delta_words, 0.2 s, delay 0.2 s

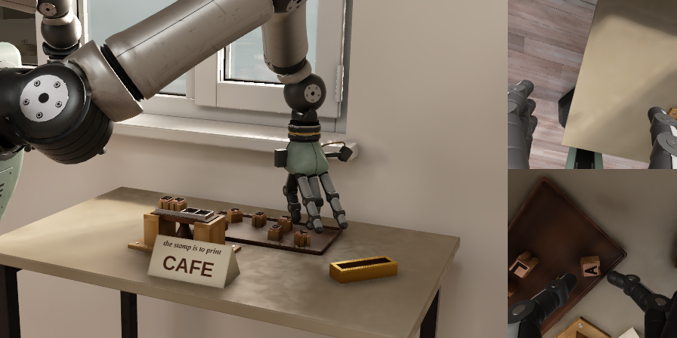R 100 404 1262, 2 100 -5, 42 -6 -91, 34, tips 0 -27 145, 23 102 129, 0 25 146, -23 98 133. L -379 310 1431, 0 100 0, 98 0 -22, 126, tips 0 76 145, 23 -74 147, 0 -74 147, -23 -74 147. Camera 461, 0 24 97, 100 -2 0

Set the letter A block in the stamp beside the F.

R left 1 down 27 away 2 cw 1 close 12t500506500i500500500m500494500r500504496 L right 0
